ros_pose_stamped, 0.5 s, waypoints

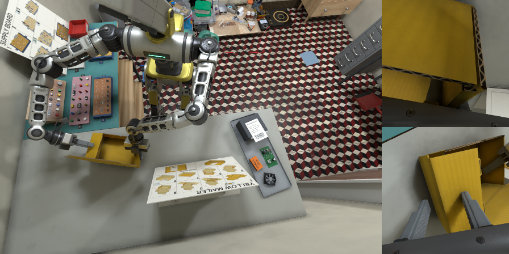R 510 -304 78, -1 69 -73, -1 72 69, 51. L 526 -56 25, 53 1 -85, -2 100 0, 9. Base. Camera 626 207 935, -32 -2 -95, -14 99 3
right_pose: {position: {x: 0.5097, y: -0.3045, z: 0.0779}, orientation: {x: 0.006, y: -0.929, z: -0.371, w: 0.002}}
right_gripper: {position: 0.0512}
left_pose: {position: {x: 0.5264, y: -0.0563, z: 0.0252}, orientation: {x: -0.009, y: 0.961, z: 0.001, w: 0.276}}
left_gripper: {position: 0.0092}
base: {forward: 0.0000, left: 0.0000, turn_left: 0.000}

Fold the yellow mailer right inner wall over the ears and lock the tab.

right_pose: {position: {x: 0.5100, y: -0.2690, z: 0.0837}, orientation: {x: 0.006, y: -0.968, z: -0.252, w: 0.001}}
left_pose: {position: {x: 0.5264, y: -0.0563, z: 0.0192}, orientation: {x: -0.010, y: 0.961, z: 0.002, w: 0.276}}
left_gripper: {position: 0.0076}
